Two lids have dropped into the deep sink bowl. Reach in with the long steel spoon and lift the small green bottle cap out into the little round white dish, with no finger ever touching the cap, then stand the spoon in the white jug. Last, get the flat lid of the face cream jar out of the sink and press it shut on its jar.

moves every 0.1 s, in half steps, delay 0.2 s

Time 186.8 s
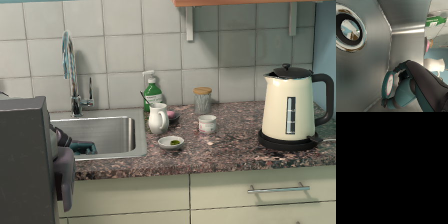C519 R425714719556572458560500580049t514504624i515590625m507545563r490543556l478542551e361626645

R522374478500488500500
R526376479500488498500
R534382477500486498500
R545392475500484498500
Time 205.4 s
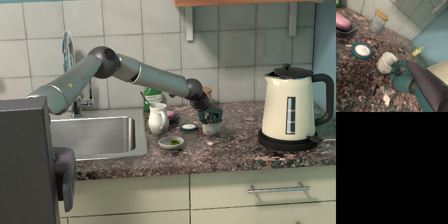C519 R534681715506599509556489582000t533578594i529610622m505540564r490537559l478538555e448596645

hold
hold
R498498498
Re508496494
Re514490488
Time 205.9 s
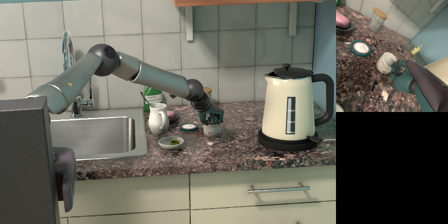C519 R534681714506599509557489581000t533578594i529610622m505540564r490537559l478538555e448595645

Re516484484
R498488498
R498478500
R496464504
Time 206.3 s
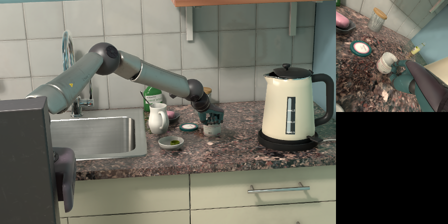C519 R534681714506599509557489581000t533578594i529610622m505540564r490537559l478538555e450593643

R496452506
R492454520506500500500
R489466538514502500500
R485478558524504498500
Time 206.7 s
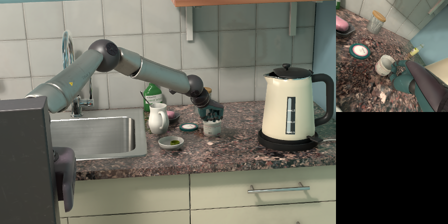C519 R534675715506599509557489581000t533578594i529610622m505540564r490537559l478538555e449590643

R483484570530508499500
R480486576534512501500
R480484578536514501500
R482482576536518503500
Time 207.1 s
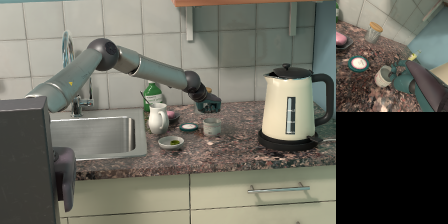C519 R532671725507597522559478578000t533578594i529610622m505540564r490537559l478538555e449591643

R485480570536524505500
R485478562536530509500
R485482554532532513500e504516502
R487490540526530515500e524510488
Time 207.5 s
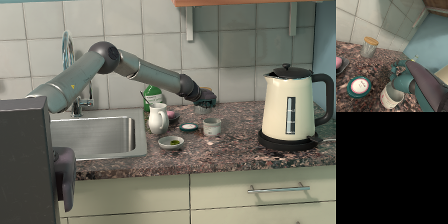C519 R529668739508591541568465564000t533578594i529610622m505540564r490537559l478538555e449594644

R491492526518526512500e545506475
R496490516514522512500e543504473
R494490512510520512500e526506485
R490494512510520514500e514512496
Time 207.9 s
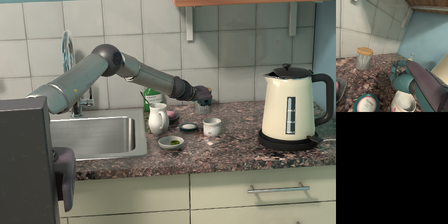C519 R527667747510585552580462546000t533578594i529610622m505540564r490537559l478538555e455595641

R484500512510526520500e510514496
R480506510509530528500e510516496
R476508506507532532500e510516498
R472510501503528534500
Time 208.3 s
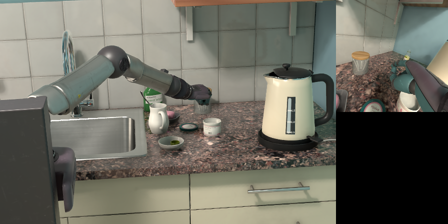C519 R526666749509583555589469533000t533578594i529610622m505540564r490537559l478538555e457597640

R466514499501524534500
R464512499499520534500
R464512499497516532500
R470508497498512524500
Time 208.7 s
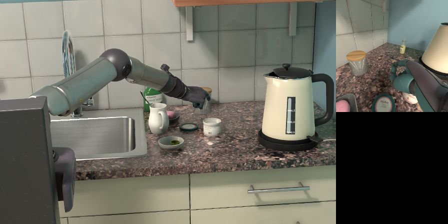C519 R521668750502582557598487517000t533578594i529610622m505540564r490537559l478538555e458599639

R480504498498506514500
R490500496
R496498498500500502500
hold
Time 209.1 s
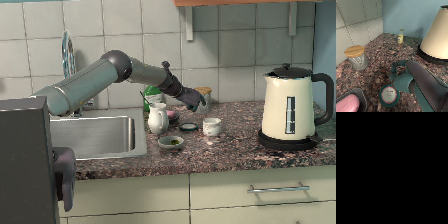C519 R517670750494583556599500510000t533578594i529610622m505540564r490537559l478538555e459599639

hold
hold
Rt499494508i497499500
Rt497472524i493498501m500501503r500501501
Rt491442531i490497502m501502507r500501503l500500501
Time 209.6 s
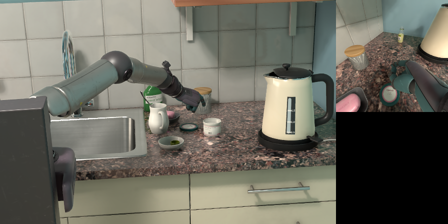C519 R517670750494583556599500510000t533578595i529610622m505540564r490537559l478538555e459600639

Rt488428522i491497502m501501507r500502506l501501503
Rt486438506i493497501m501501506
Rt490462497m500502504r500502504l501501504
Rt494482496r500501502
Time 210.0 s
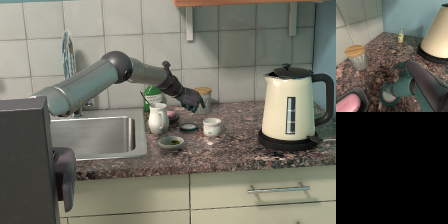C519 R517670750494583556599500510044t523515627i518607623m506542571r490539563l479538557e459600639

Rl500500501
hold
hold
hold
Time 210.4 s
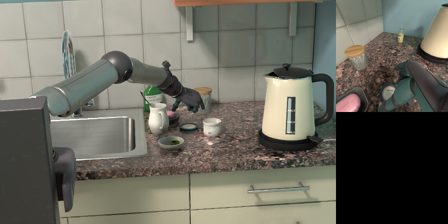C519 R517670750494583556599500510071t515488623i516606624m506544574r490540566l479539559e459600639

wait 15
R498500496t500503501i500495502
R498516496t500505502
R498534496t500504501
R496554498
R496564498
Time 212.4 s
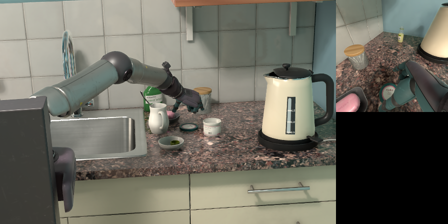C519 R517673750494583555599500510066t515491624i516601625m506544574r490540566l479539559e459601640

R496562496
R498548496
R498536496
R498530496
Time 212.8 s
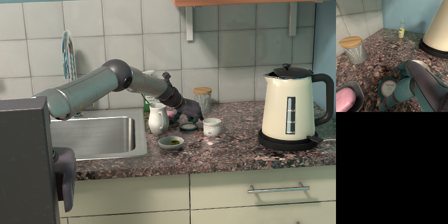C519 R517683750494583556599500510064t515493624i516601625m506544574r490540566l479539559e458608641

R498524498
R498520498
R498514498
hold
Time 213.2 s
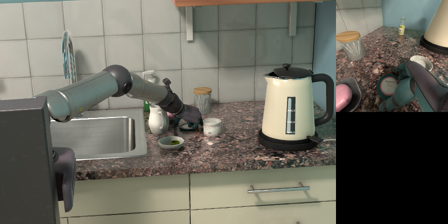C519 R517688750494583555599500510064t515493624i516601625m506544574r490540566l479539559e458612642

hold
hold
Rt499506500i499497500
hold
Rt499507501i499496500
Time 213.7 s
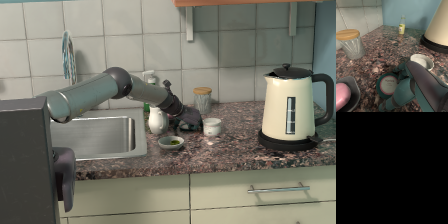C519 R517689750494583556599500510065t516492624i516600625m506544574r490540566l479539559e458613642

Rt499507500i500495500
Rt499507500i500494500
Ri500494500
Rt499507500i500494500
Rt499508500i500493500
